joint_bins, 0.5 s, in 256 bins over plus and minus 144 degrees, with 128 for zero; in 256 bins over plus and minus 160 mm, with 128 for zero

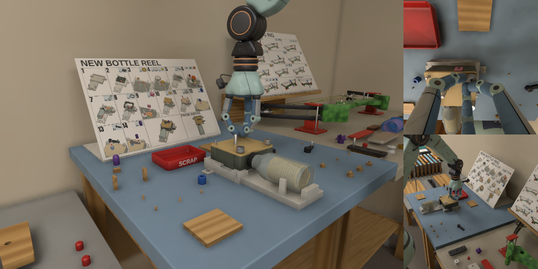R joints -18 21 110 -3 42 140, 421 145 80, 0 1 -100, -49 -87 -1, 8, tips 0 -17 146, -5 5 139, -12 -3 145. Torso joints 283. Base. Camera -22 610 243, 77 -58 -26, -60 -80 -1

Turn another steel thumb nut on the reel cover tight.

128 128 128 128 128 127 87 128 122 128 156 141 129 117 134 129 128 128 128 128
